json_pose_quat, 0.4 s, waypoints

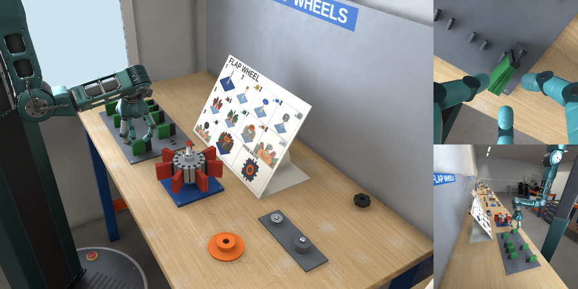R 198 236 69, 1 0 -100, 82 -57 0, 40, tips 0 -29 152, 24 14 152, -24 14 152. Base. Camera 833 -650 765, -31 77 -56, 93 37 0
{"arm": {"position": [0.198, 0.236, 0.069], "rotation": [0.001, 0.885, 0.465, 0.003], "gripper": 0.040, "thumb": [0.000, -0.029, 0.152], "index": [0.024, 0.014, 0.152], "middle": [-0.024, 0.014, 0.152]}, "base": [0.000, 0.000, 0.000]}

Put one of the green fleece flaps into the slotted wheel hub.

{"arm": {"position": [0.198, 0.236, 0.058], "rotation": [0.000, 0.885, 0.466, 0.000], "gripper": 0.031, "thumb": [0.000, -0.023, 0.152], "index": [0.021, 0.012, 0.152], "middle": [-0.021, 0.012, 0.152]}}
